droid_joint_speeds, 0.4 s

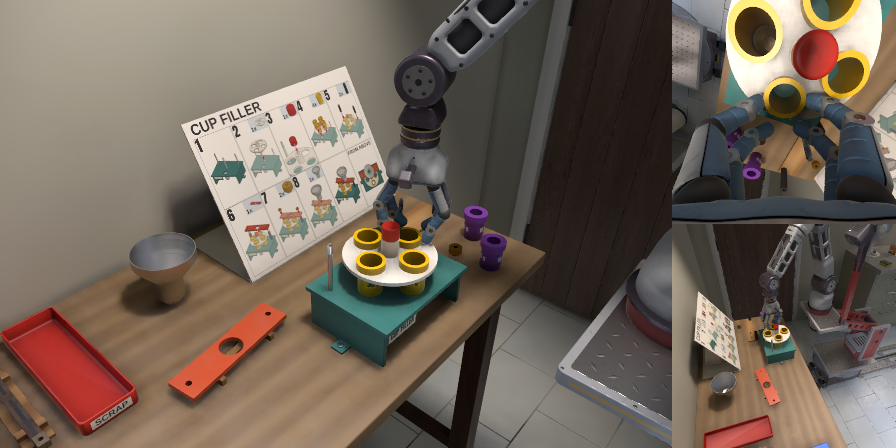R joints -23 16 125 3 39 -4, 683 172 136, -1 4 -100, 91 41 1, 42, tips 18 -28 147, 18 30 147, -18 18 145, -18 -20 145. Torso joints 374. Base. Camera 236 836 657, 57 -61 -55, -74 -68 -1

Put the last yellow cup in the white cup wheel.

[0.00, 0.00, 0.00, 0.00, 0.00, 0.00, 0.56, 0.000, -0.020, -0.001, 0.000, 0.023, 0.001, 0.000, 0.030, 0.003, 0.000, -0.025, 0.003, 0.000, 0.000, 0.000, 0.000]
